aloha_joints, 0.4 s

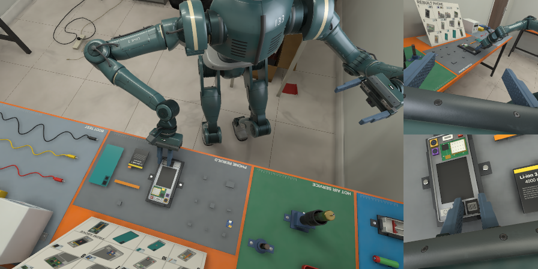R joints 51 86 -70 131 -142 69 83, 415 -394 32, 54 -26 -80, -43 -90 0, 25. L joints 26 47 1 108 -55 76 -49, 424 201 260, 13 -98 -12, -99 -13 -3, 110. Torso joints 293. Base. Camera 701 -282 797, -44 5 -90, 17 98 -2
[0.461, 0.824, 0.022, 1.892, -0.953, 1.332, -0.857, 1.00, 0.896, 1.504, -1.217, 2.288, -2.472, 1.207, 1.441, 0.23, 0.293, 0.000, 0.000, 0.000]

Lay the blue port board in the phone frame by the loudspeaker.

[0.461, 0.824, 0.021, 1.891, -0.953, 1.332, -0.857, 1.00, 0.916, 1.484, -1.197, 2.285, -2.444, 1.242, 1.424, 0.28, 0.293, 0.000, 0.000, 0.000]
